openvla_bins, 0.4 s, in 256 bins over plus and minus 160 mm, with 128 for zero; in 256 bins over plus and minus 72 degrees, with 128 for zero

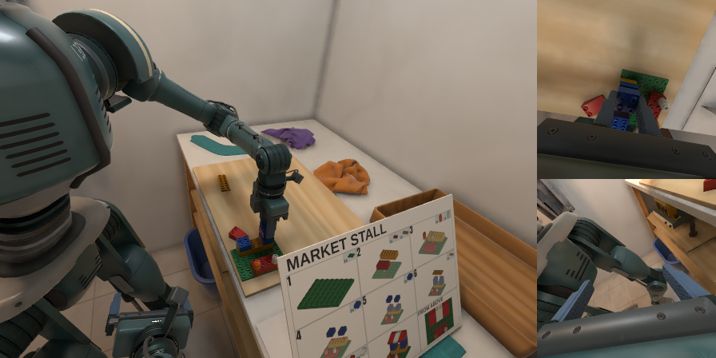R -239 245 512, -45 -14 88, 86 18 47, 110. L -4 130 659, -7 83 56, 41 53 -74, 30. Base. Camera 1361, 8 -82 -57

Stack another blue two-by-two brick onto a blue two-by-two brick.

128 128 128 128 128 128 255 129 131 131 129 129 129 0 128 128 128
